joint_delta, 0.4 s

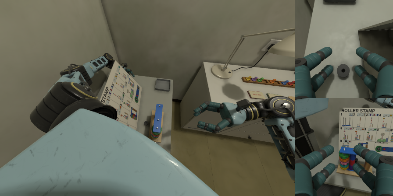R joints 46 37 -50 100 -53 89 -165, 336 -25 288, -62 71 -34, 75 66 0, 32, tips 19 -24 131, 19 24 131, -19 24 131, -19 -24 131. L joints 21 62 -29 46 119 -74 -14, 450 503 51, 33 -59 -74, -87 -49 0, 39, tips 19 28 132, 19 -28 131, -19 -27 131, -19 28 131. Torso joints 725. Base. Head 39 58. Camera 106 45 651, 41 34 -85, 63 -77 0

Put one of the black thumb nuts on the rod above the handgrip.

R500500500501500500500501t500500500i500500500m500500500r500500499 L533455489426475493460501t500500500i500500500m500500500r500501500 B500500500 E499500
